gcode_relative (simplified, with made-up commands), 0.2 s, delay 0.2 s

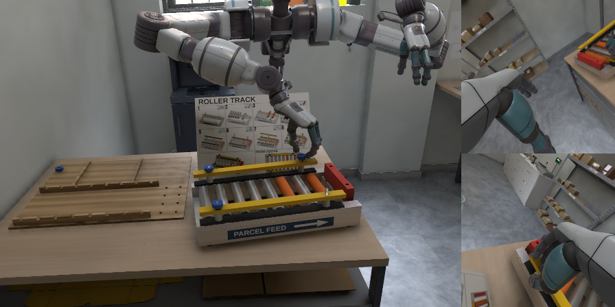R 676 -16 991, 3 4 -100, 75 66 5, 35, tips 22 31 153, 34 85 154, 9 88 155. L 524 379 1179, 0 0 -100, -100 0 0, 119, tips 21 14 152, 30 -130 154, 6 -130 154. Base. Camera 1812 -272 1512, -91 1 -42, 4 100 -5

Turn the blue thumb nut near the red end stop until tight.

T1 G91 G1 X23.8 Y-6.2 Z0.5 A0.1 B0.2 C0.1 S33.9
T1 M100 (thumb) -0.6 -0.9 0.3
T1 M100 (middle) 0.3 -3.2 -1.6
M100 (base) 0.1 0.0 0.0
